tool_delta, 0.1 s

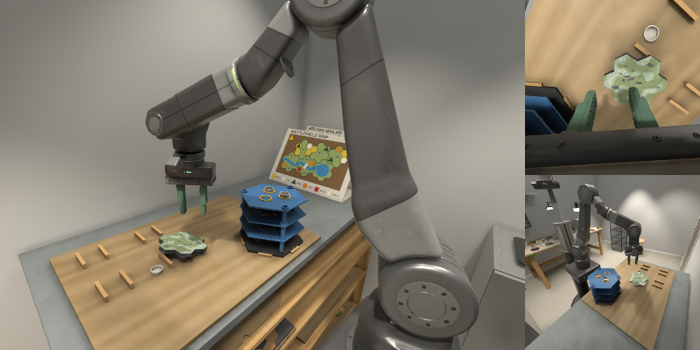R -162 293 573, 1 100 0, -100 1 2, 40. Base. Camera 458, 2 32 95, 100 -5 0

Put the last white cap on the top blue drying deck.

R532541518499500509500 B500500500
